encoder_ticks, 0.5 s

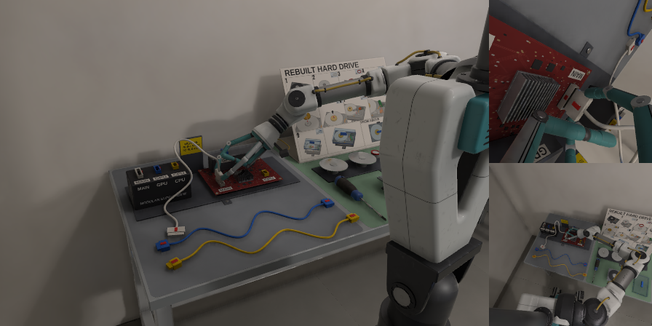R joints 80 43 -97 99 112 -31 -45, 625 22 42, 14 78 -62, 8 61 79, 62, tips 0 53 154, 25 15 201, -25 14 201. Torso joints 329. Base. Camera -228 540 607, 73 -50 -47, -57 -82 1
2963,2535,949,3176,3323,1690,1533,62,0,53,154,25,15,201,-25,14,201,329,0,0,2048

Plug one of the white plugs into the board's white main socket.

2957,2530,948,3169,3317,1692,1532,48,0,53,154,7,13,196,-6,13,196,329,0,0,2048
